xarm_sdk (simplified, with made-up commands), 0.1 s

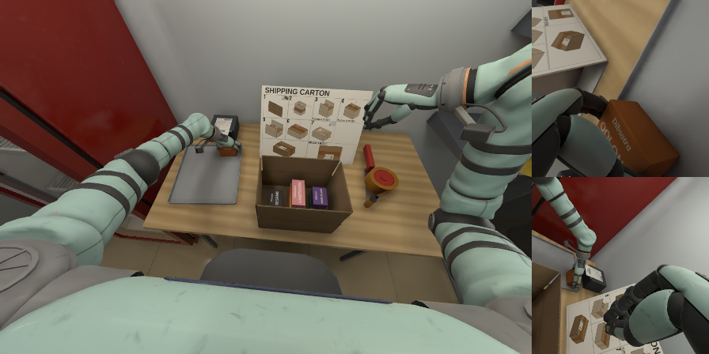R 396 -189 387, 15 21 -97, 55 79 26, 0, tips 10 35 104, 18 41 105, 3 42 105. L 612 231 31, 33 17 -93, -14 98 13, 76, tips 13 3 104, 18 -86 105, 4 -85 105. Base. Camera 73 6 646, 54 5 -84, 9 -100 0
right.set_servo_cartesian([395.8, -188.7, 387.1, 165.0, -0.1, 145.0])
right.set_gripper_position(0)
right.move_thumb(10.0, 34.7, 103.7)
right.move_index(17.7, 40.9, 104.6)
right.move_middle(3.3, 41.7, 105.3)
left.set_servo_cartesian([612.4, 231.3, 30.8, 171.8, 20.1, -174.7])
left.set_gripper_position(797)
left.move_thumb(12.6, 2.6, 104.0)
left.move_index(17.7, -85.9, 104.8)
left.move_middle(3.6, -85.2, 105.2)
base.move(0.0, 0.0, 0.0)

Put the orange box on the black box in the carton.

right.set_servo_cartesian([395.6, -188.9, 387.1, 165.0, -0.1, 145.0])
right.move_thumb(9.8, 35.8, 103.1)
right.move_index(18.2, 38.9, 104.8)
right.move_middle(3.5, 40.5, 104.2)
left.set_servo_cartesian([612.4, 231.2, 31.0, 171.8, 20.1, -174.6])
left.set_gripper_position(790)
left.move_thumb(12.6, 2.6, 105.0)
left.move_index(17.7, -85.0, 105.8)
left.move_middle(3.6, -84.2, 105.2)
base.move(-0.1, -0.1, 0.0)
